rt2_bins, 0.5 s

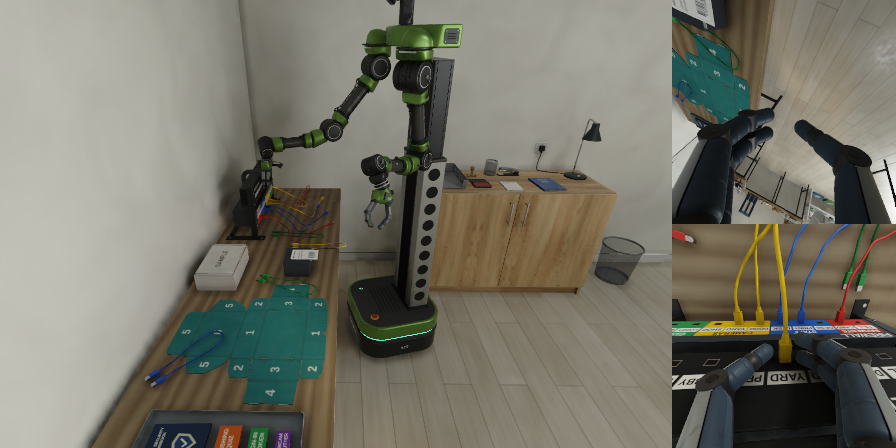R 672 -218 980, 11 4 -99, 15 99 6, 24, tips 0 -21 145, 12 20 147, -12 20 146. L 281 428 1021, 33 34 -88, -94 6 -33, 22, tips 0 20 146, 12 -19 147, -12 -19 147. Base. Camera 734 1659 1706, -20 -86 -46, -97 23 -1

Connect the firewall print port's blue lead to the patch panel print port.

0 119 130 145 129 126 123 208 128 128 128 128 128 128 128 127 128 128 128 128 128 128 128 211 128 128 128 128 128 128 128 128 128 128 128 128
